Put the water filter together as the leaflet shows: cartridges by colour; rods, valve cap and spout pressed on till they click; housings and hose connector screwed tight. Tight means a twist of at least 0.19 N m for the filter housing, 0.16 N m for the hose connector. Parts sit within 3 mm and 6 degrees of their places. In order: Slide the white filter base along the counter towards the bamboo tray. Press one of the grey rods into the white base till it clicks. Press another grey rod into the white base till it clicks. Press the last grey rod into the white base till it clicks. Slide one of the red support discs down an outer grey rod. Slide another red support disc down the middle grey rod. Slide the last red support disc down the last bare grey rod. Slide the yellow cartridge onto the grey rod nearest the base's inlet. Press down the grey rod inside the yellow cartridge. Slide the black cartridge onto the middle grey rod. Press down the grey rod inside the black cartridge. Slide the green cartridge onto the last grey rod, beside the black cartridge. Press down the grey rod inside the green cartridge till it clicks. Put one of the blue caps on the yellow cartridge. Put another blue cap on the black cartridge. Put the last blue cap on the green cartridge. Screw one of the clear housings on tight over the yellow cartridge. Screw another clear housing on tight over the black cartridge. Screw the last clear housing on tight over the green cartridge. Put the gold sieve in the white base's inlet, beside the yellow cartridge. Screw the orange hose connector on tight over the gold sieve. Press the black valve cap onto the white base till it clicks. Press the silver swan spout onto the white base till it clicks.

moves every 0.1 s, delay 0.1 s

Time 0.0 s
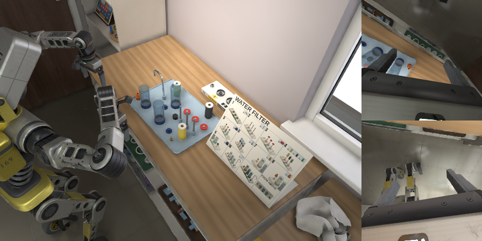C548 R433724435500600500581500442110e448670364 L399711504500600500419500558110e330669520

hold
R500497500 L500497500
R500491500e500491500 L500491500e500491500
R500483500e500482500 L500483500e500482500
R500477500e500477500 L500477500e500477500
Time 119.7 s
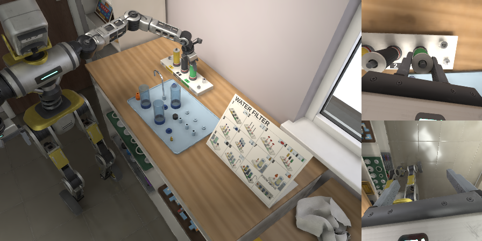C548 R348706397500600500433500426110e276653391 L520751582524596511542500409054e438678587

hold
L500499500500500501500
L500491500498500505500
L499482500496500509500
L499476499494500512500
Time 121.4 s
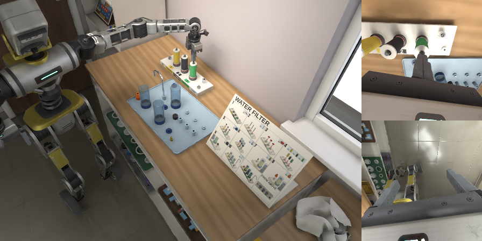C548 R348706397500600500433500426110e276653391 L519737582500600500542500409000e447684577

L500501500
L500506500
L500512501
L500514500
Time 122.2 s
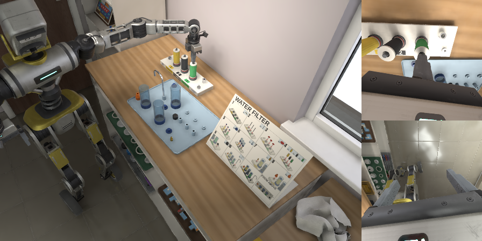C548 R348706397500600500433500426110e276653391 L519739582501600499542499409000e447684578

hold
L501503500
L501494500
L500486500
L499481498500500500510
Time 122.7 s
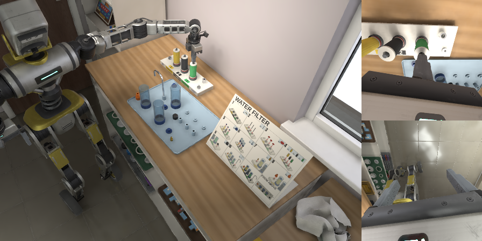C548 R348706397500600500433500426110e276653391 L519739582500600500542500409000e447685577

L499478491501499499506
L499478481501498499500
L496487467502496498507
L494499455502494496513
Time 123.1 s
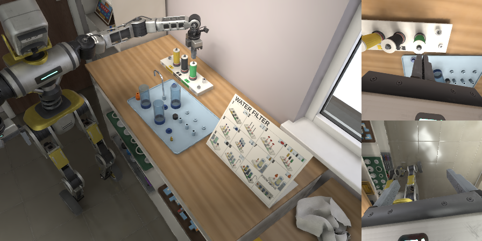C548 R348706397500600500433500426110e276653391 L519730578501600501543500410002e446683578

L493506449502493496500
L494507448502493496506
L494506447502493496500
L494506448503493496506
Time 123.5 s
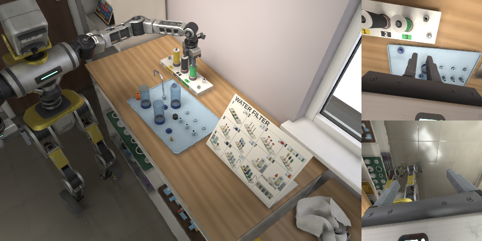C548 R348706397500600500433500426110e276653391 L516730557507600505551501414021e445683580

L493506448503493496500e512506486
L492508449502493496504e513505483
L490509451502493496500
L488512453503493496503
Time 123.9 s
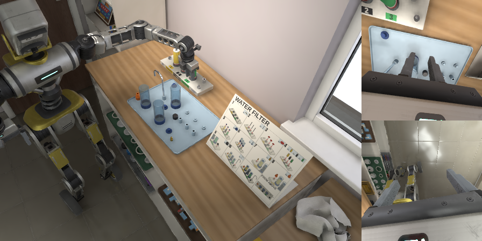C548 R348706397500600500433500426110e276653391 L513733535513599510560501420031e450685574

L486515455503493497500
L484517456503493497500
L481518458503494496500
L479521459503494496500
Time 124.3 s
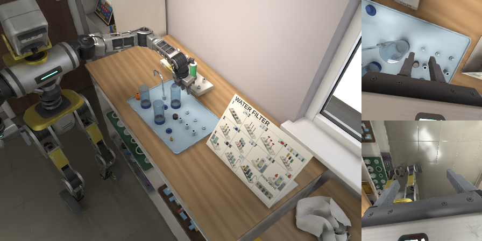C548 R348706397500600500433500426110e276653391 L507739515517597517568501427034e455690564

L477524461503493497500
L475525462503493497503
L474525463504493497500
L474526464504493497500
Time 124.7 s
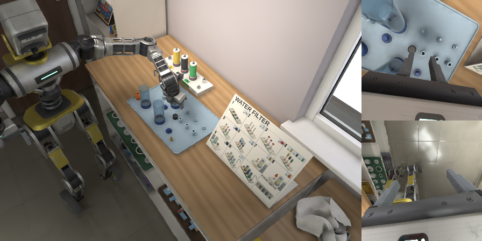C548 R348706397500600500433500426110e276653391 L497749497520595523575500434037e459697552

L478527469503494497500
L482528475502496498500
L489525485501497499500
L495519494
